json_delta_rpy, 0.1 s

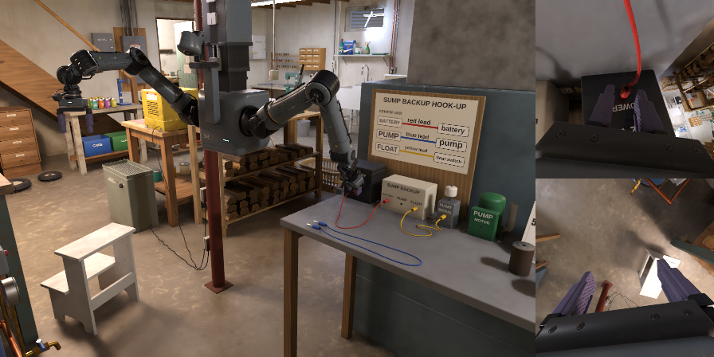R 581 -264 358, 5 4 -100, 69 -72 0, 94. L -248 508 62, -66 -19 -73, -6 -95 31, 33. Base. Camera 1191 1329 653, -69 -65 -31, -68 73 -1

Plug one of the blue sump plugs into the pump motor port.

{"left": {"position": {"x": 9.3, "y": 2.8, "z": 8.8}, "rotation": {"roll": 0.0, "pitch": 0.0, "yaw": 0.5}}}
